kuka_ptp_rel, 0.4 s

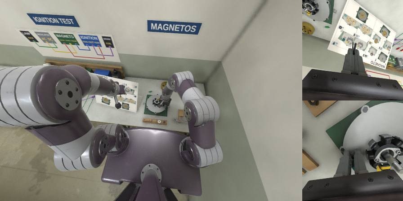R joints -19 49 39 73 0 19 38, 438 -60 860, -1 0 -100, 33 94 -1, 14. L joints 11 -19 29 137 3 3 -2, 355 247 1150, 49 9 -87, -21 98 -1, 3. Torso joints 829. Base. Camera 8 9 1688, 49 6 -87, 11 -99 0

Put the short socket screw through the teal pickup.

R: PTP_REL {A1 0.41, A2 -1.79, A3 0.02, A4 1.20, A5 1.47, A6 0.57, A7 -0.81}
L: PTP_REL {A1 -2.60, A2 4.12, A3 -1.77, A4 -2.32, A5 -6.06, A6 0.24, A7 12.84}
L: GRIP(0.0)
